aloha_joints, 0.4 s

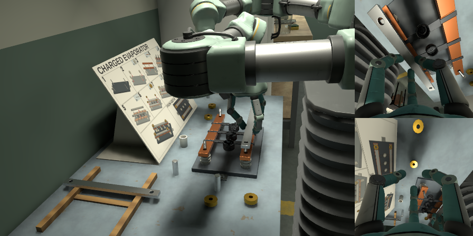R joints 98 44 -97 103 -118 106 43, 500 -233 964, 0 0 -100, -95 32 0, 40, tips 0 -28 147, 25 14 147, -24 14 147. L joints 88 10 -88 119 -126 111 73, 346 -25 935, -2 -2 -100, 100 1 -2, 31, tips 0 10 146, 21 -21 146, -22 -21 146. Torso joints 352. Base. Camera 272 738 1289, 31 -87 -39, -95 -30 -8
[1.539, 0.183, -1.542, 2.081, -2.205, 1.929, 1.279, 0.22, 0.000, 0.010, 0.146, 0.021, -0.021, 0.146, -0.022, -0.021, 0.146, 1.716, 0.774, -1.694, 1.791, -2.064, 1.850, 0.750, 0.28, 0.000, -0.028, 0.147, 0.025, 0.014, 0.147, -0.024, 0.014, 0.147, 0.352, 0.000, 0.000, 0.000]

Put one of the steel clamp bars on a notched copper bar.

[1.534, 0.182, -1.547, 2.085, -2.210, 1.927, 1.283, 0.11, 0.000, 0.015, 0.146, 0.022, -0.007, 0.146, -0.021, -0.007, 0.146, 1.717, 0.773, -1.693, 1.791, -2.064, 1.850, 0.750, 0.28, 0.000, -0.027, 0.146, 0.025, 0.014, 0.146, -0.024, 0.014, 0.147, 0.352, 0.000, 0.000, 0.000]
